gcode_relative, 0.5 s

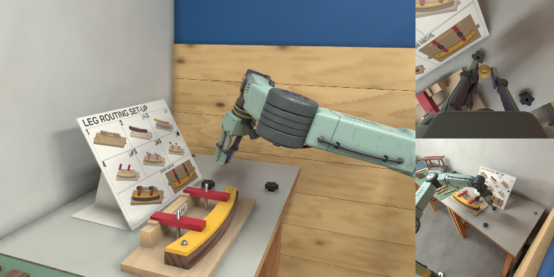R 691 -324 108, 32 -19 -93, -73 -67 -11, 25. Base. Camera 655 761 424, 8 -97 -23, -100 -9 2

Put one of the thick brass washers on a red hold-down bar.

G91 G1 X20.8 Y103.9 Z17.9 A3.3 B4.8 C-1.1 S16.0
